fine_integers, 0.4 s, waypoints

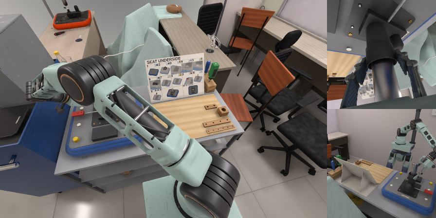R 580 356 202, 46 -45 -77, 70 71 0, 70. Base. Camera -6 118 770, 61 -14 -78, -23 -97 0
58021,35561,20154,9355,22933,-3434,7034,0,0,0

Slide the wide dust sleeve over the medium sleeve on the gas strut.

58029,35557,19129,9358,22946,-3404,6200,24,42,2
